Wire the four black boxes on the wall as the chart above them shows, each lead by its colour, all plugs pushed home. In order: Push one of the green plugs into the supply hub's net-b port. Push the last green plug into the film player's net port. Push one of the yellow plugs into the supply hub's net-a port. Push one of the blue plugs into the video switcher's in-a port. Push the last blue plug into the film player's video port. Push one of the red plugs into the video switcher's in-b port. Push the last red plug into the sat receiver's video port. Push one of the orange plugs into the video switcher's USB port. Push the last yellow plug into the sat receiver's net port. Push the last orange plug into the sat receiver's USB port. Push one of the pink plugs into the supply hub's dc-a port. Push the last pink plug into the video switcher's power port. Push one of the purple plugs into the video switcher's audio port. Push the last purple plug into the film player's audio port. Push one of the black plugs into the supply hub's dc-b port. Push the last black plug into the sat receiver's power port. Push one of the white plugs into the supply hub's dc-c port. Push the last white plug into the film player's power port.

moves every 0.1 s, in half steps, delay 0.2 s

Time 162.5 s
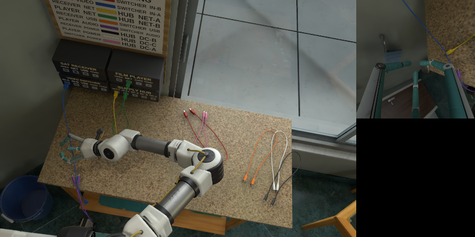C564 R405806360422560517537567435028t500479699i517510699m482510700e541732324

R494520471502472462500
R494520471504472463500
R494520471504474463500e436450544
R493522469504474463500e429450546
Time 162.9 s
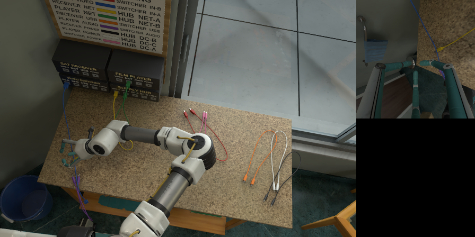C564 R406811355435576506561557445028t500479699i517510699m482510700e533723332

R493522469505474462500
R494524468505472462500
R494522468505472462500
R494524465505474462500
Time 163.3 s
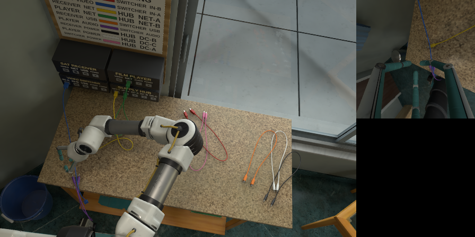C564 R406816349453588499580543458028t500479699i517510699m482510700e520714340

R493526464507474463500
R493528464507474463500
R493530464507474466500
R494534465507476466500
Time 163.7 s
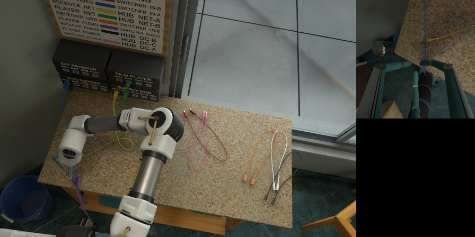C564 R407822343474597497593524474028t500479699i517510699m482510700e503708346

R494542471506480473500
R495546479505486480500
R497546486502492489500e449520505
R498538490501496493500e472518504
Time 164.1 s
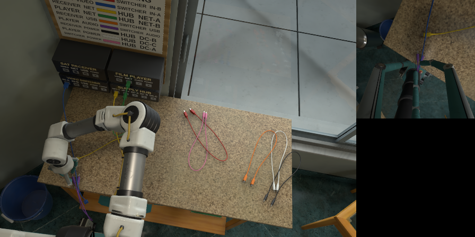C564 R408828338494600499599506489028t500479699i517510699m482510700e485707349

R500524494e485512502
hold
hold
hold
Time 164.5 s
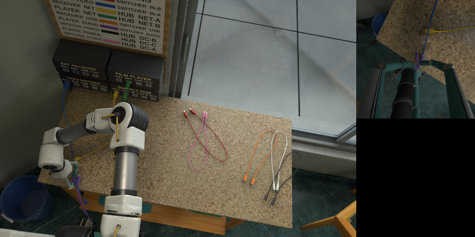C564 R408835336500600499600500493028t500479699i517510699m482510700e478710350

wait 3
R497490500t500505500i496498500m505497500
R497478500
R499462499t500505500i496498500
R497450497t500508498i490494497m511493496
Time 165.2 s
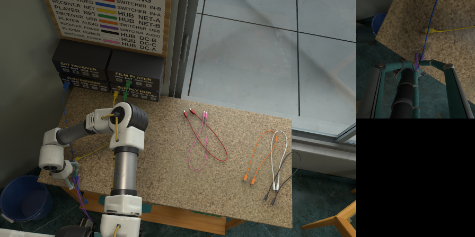C564 R408835336500600500600500493026t500480699i517510699m483510700e478710350

R497444497t500501500i499499500m500499500
R497442497m498501501
R499452499
R499464499
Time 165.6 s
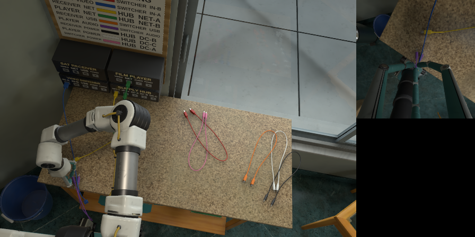C564 R408828336500600500600500493007t500489698i508505698m493504698e480705349

R499478499
hold
hold
hold
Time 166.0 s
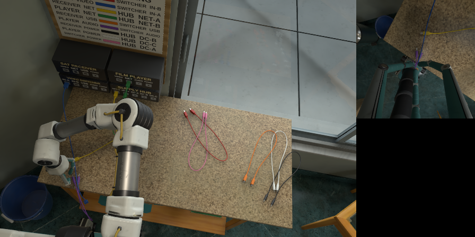C564 R408821336500600500600500493016t500486699i512507699m487507700e482701349

hold
hold
hold
R499500499
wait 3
B497499500
B488495500
B475490500
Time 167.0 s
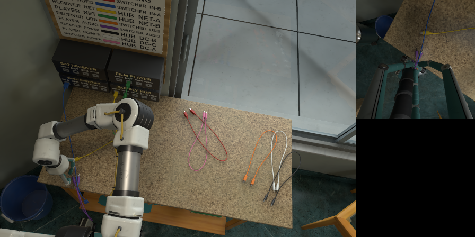C564 R408821336500600500600500493016t500486699i512507699m487507700e482700349

B463484500
R502496491 B453480500
B446477500
B444477500
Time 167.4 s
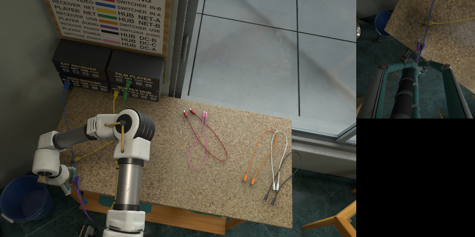C564 R411821324500600499600500493016t500486699i512507699m487507700e485700339

B445478500
B450480500
B458483499
B469487499
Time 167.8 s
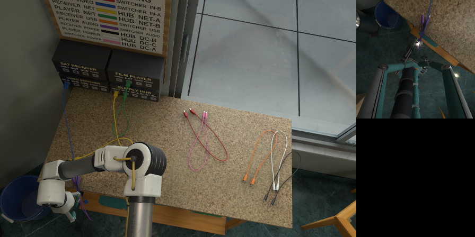C564 R419821299500600500600500493016t500486699i512507699m487507700e492700314

B481492500
hold
hold
hold
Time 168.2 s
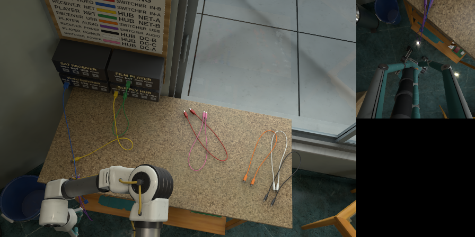C564 R423821286500600500600500493016t500486699i512507699m487507700e496701300

hold
hold
hold
hold
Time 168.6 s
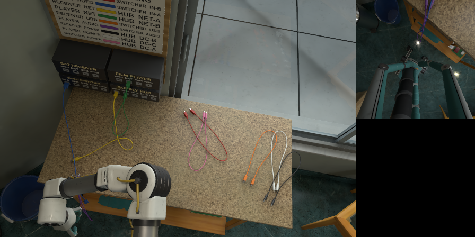C564 R422821287500600500600500493016t500486699i512507699m487507700e496701299

hold
hold
R501490514503504500500
R504480534506508503500
R511468559509514505500
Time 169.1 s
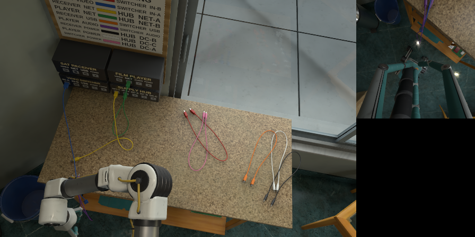C564 R422821287500600500600500493016t500486699i512507699m487507700e496701299

R516460577510520509500
R518454590509528514500
R518454590508532518500
R518458584505534524500
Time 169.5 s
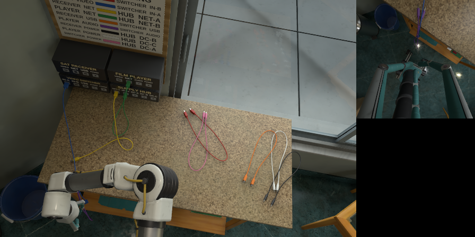C564 R424816296497600504599503485016t500486699i512507699m487507700e502698298

R518462576503536527500e581504479
R516468563499536528500
R514472556499534528500
R512476549497534530500
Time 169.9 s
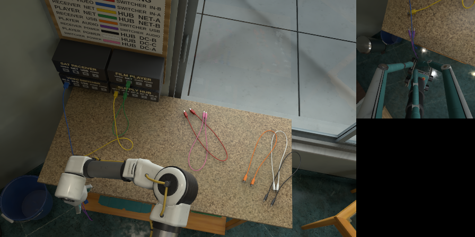C564 R426809312485599509593517466016t500486699i512507699m487507700e516697295

R511476548496532531500
R510480542496532531500
R510482539494532533500
R510484534494530533500
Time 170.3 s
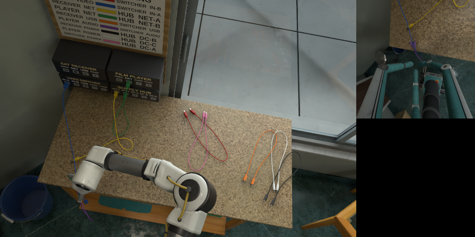C564 R428804322470595511579531447016t500486699i512507699m487507700e528700292

R510484531493530534500
R510486528493530534500
R508486527493530534500
R508488527493530534500
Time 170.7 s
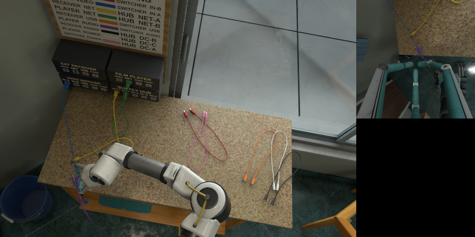C564 R429801329454588514560543433016t500486699i512507699m487507700e540707287

R508488527492530533500
R507488528492530533500
R506488527493530534500
R505490524493530534500
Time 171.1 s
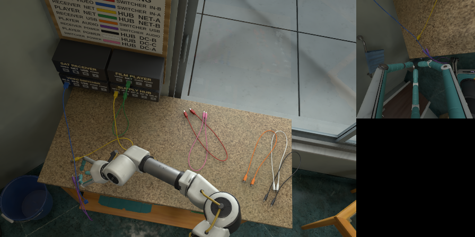C564 R430798334440578520537549421016t500486699i512507699m487507700e549715282

R507490522493530534500
R505490521493530534500
R504490520493530534500
R504492520493530534500
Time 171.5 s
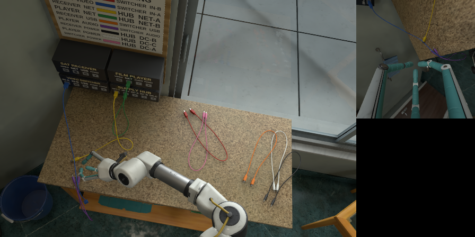C564 R431796340430566528512549414016t500486699i512507699m487507700e555724276

R502490521493528534500
R502492521492528533500
R501492517492530533500
R499498510489530533500
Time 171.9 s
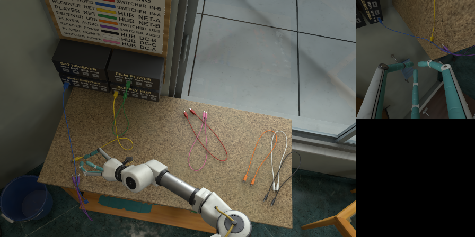C564 R431794345424552538486544411016t500486699i512507699m487507700e559732271

R496502499487530532500
R492510490485528532500
R488514484483528531500
R485518478480528531500
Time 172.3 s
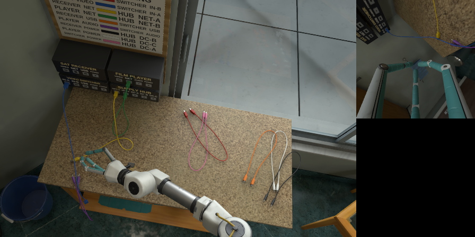C564 R432793348422540549463533413016t500486699i512507699m487507700e561739268

R483518477480528531500e499546483
R483520474480526531500e499556477
R486520474480526531500
R487518475480528531500
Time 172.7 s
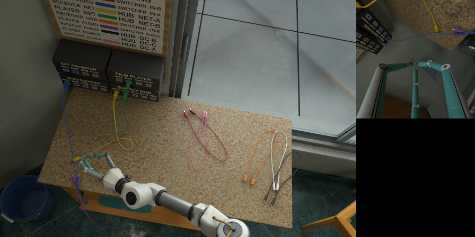C564 R431795346425532557444514418016t500486699i512507699m487507700e560743267

R486520477480528531500
R486520477480528531500
R486520477480528531500
R486518477479526529500
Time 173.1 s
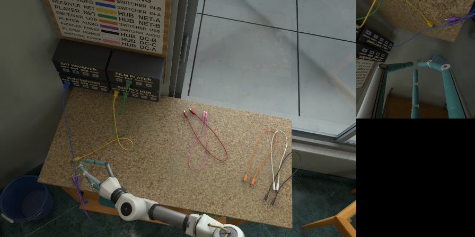C564 R429799342429527565431492428016t500486699i512507699m487507700e559752264

R485518478479526529500
R485516478477528528500e480544490
R485516478476528527500
R485516478474528525500
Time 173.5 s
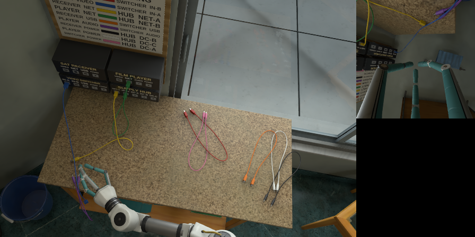C564 R428802339436524573424470443016t500486699i512507699m487507700e556762261

R486516479473528524500
R486516479473528524500
R486514479473528524500
R486514479473526524500
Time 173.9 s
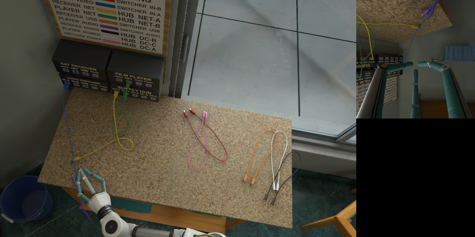C564 R426806336445526579422450462016t500486699i512507699m487507700e551769259

R486514479473526524500e471536493
R486514479474528522500e469536493
R486514482473528524500e466536493
R485514481473528524500e466536490
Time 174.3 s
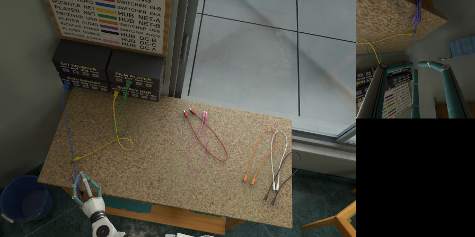C564 R425809333453533582426434485016t500486699i512507699m487507700e546777258

R488516481471526523500
R486514482471526520500
R486514482468526520500
R485514481467524519500
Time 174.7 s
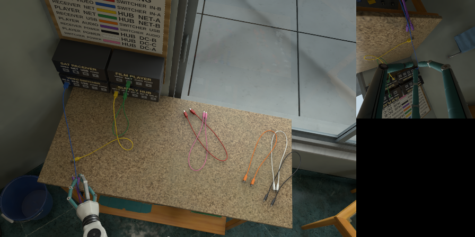C564 R423813330462541583436424509016t500486699i512507699m487507700e539783257

R486514479465524517500
R488514481464524516500e465518503
R486514482464524516500e465516506
R486516482464524516500
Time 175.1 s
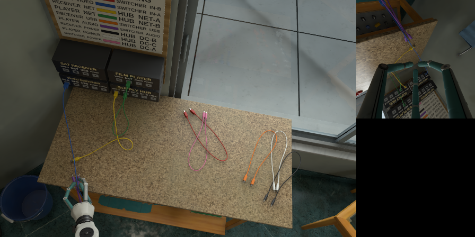C564 R422816327469554578448421533016t500486699i512507699m487507700e532788256

R488516481467524516500
R488514484467522516500
R489512485470520516500
R490510488472518513500
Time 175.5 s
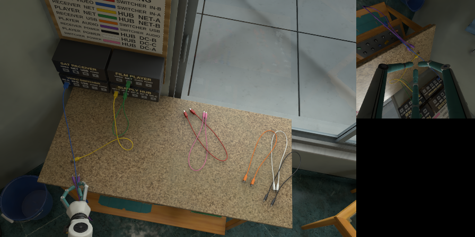C564 R420820323473567569462427556016t500486699i512507699m487507700e525792256

R494508489481514509500
hold
R496500496496504502500
R497498497
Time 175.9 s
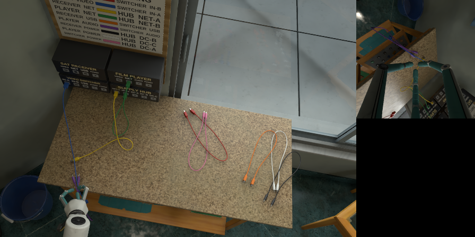C564 R419823320475576560475435572016t500486699i512507699m487507700e521795255

hold
hold
hold
hold
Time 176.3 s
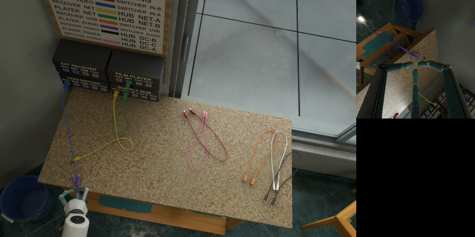C564 R419823320475577559477436573016t500486699i512507699m487507700e520795255

hold
R500498500
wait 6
R497492497t500494500i505503500m495503499
R497482497t500489500i510506500m490506499
R497472497t500489500e503490514
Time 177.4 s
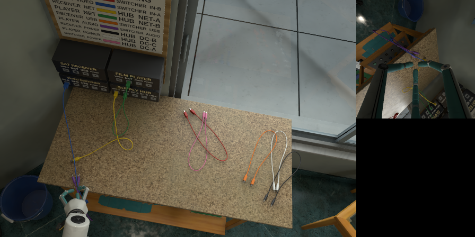C564 R419823320475577559477436573016t500486699i512507699m487507700e520795255

R499466499t500494500
R499466499
R499470499
hold
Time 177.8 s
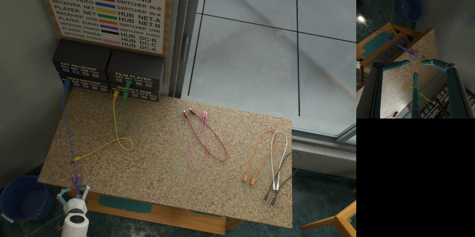C564 R419820320475577559477436573038t500474699i522513699m478513699e520794257

hold
hold
hold
B503501500
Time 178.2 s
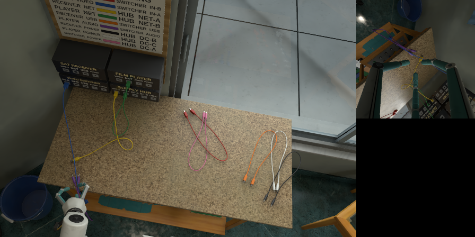C564 R419816320475577559477436573039t500474699i522513699m478513699e519793258

B512506500
B524512500
B536518500
B546522500
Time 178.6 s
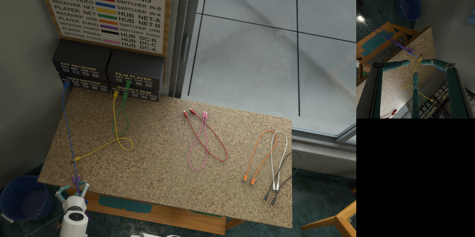C564 R419816323475577559477436573039t500474699i522513699m478513699e518793260

B552525500
R496498499 B555526500
B554526500
B549523500
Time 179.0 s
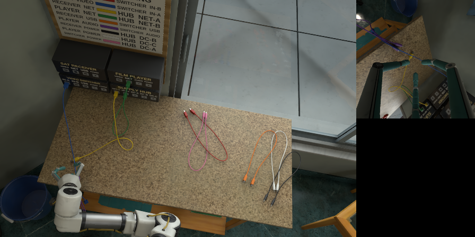C564 R410816345475577559477436573039t500474699i522513699m478513699e511793280

B541519500
B530514500
B518508500
hold
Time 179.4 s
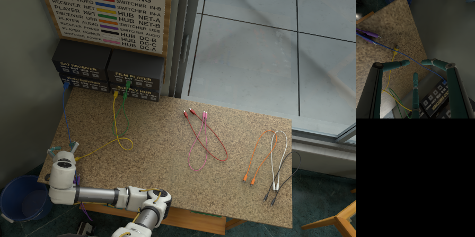C564 R403816366476577559477436574039t500474699i522513699m478513699e504793302

hold
hold
hold
hold
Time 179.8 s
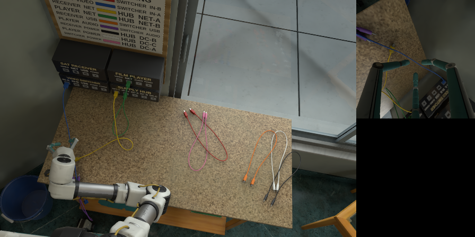C564 R403816368475577559477436573039t500474699i522513699m477513699e503793306

hold
hold
hold
hold
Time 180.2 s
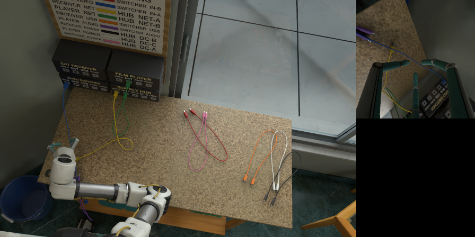C564 R403816368475577559477436573039t500474699i522513699m477513699e503793306

hold
R498496496496498496500
R501492493488494492500
R502486489480488487500
R504482484472484483500
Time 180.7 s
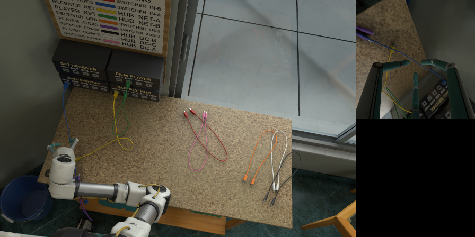C564 R403816368476578558476438574039t500474699i522513699m477513699e502793307

R505478480468482479500
R505476477465482476500e473460556
R503478479465480476500e481442569
R505482480465480476500e492424577
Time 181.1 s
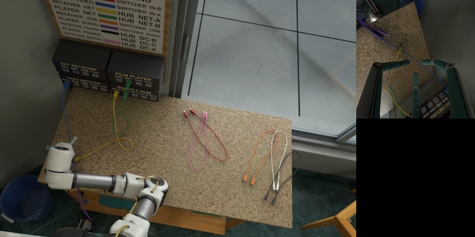C564 R404814364480588542463453580039t500474699i522513699m477513699e499789313

R505490480462480476500e499410578
R506496478462482476500e499406572
R506502476462482476500e496404567
R506508476464480478500e492408560
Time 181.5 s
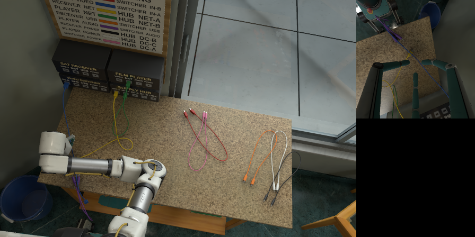C564 R406812360490597521448477582039t500474699i522513699m477513699e496777326

R505510477464480478500e485416552
R505510480465482479500e478428542
R502506483472486483500e477444531
R502504486480490487500e481460521
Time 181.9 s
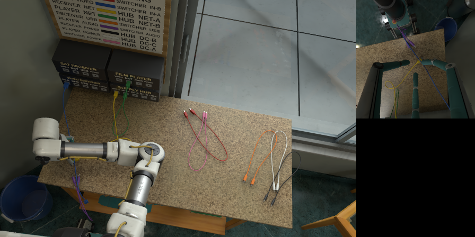C564 R408814354504600499437503577039t500474699i522513699m477513699e494761337

R501502490488494492500e489478512
hold
hold
hold
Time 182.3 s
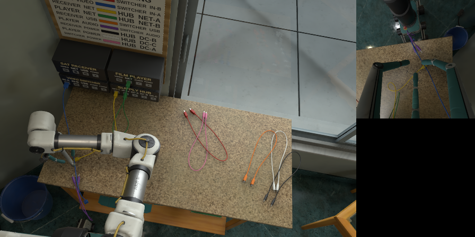C564 R410815352512599488433517572039t500474699i522513699m477513699e490753341

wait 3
R499510499e503496500
R499522499e504492501
R499540499e506490503
R497554500e503500500
R499562499
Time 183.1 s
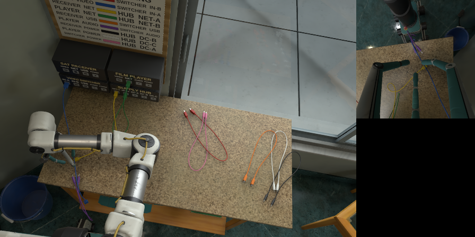C564 R410817351512598487433517572039t500474699i522513699m477513699e490752342

R497562497
R497554497
R497540497
R499522499
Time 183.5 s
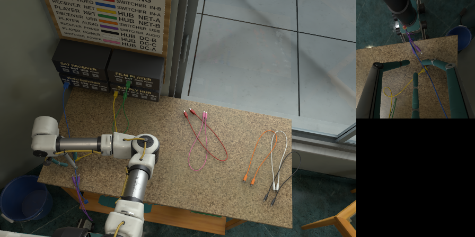C564 R410827352512598487433518572039t500474699i522513699m477513699e491754341

hold
hold
hold
hold
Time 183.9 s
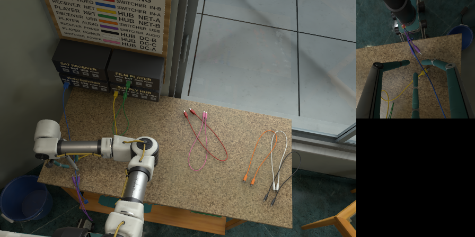C564 R410832352512598487433517572039t500474699i522513699m477513699e490756340

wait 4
R496500499
hold
hold
R497498497
hold
hold
R499504499
R499512499
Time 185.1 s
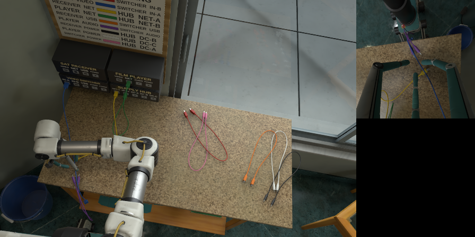C564 R409832352512599487433517572039t500474699i522513699m477513699e490756340

R500524497
R500534497
R500542497
R499544499
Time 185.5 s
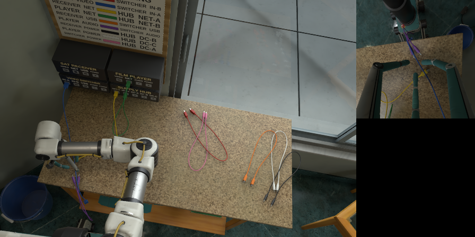C564 R410835351512598487433517572039t500474699i522513699m477513699e490757340

R499544499
R499540499
R500534497
R499524499
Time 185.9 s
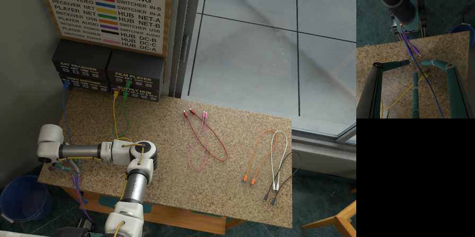C564 R410843351512598487433517572039t500474699i522513699m477513699e489761338

R499514499
hold
hold
hold
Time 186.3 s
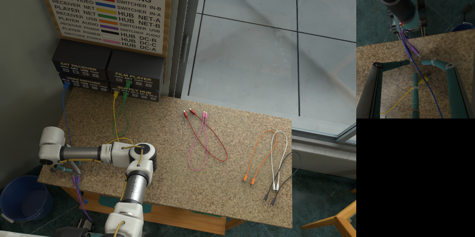C564 R410848351512598487433517572039t500474699i522513699m477513699e489763337

Ri489494500m511494500
Ri479488492m521488492
Ri479488492m521488492
Ri479488491m520488491
Ri486492495m514492495
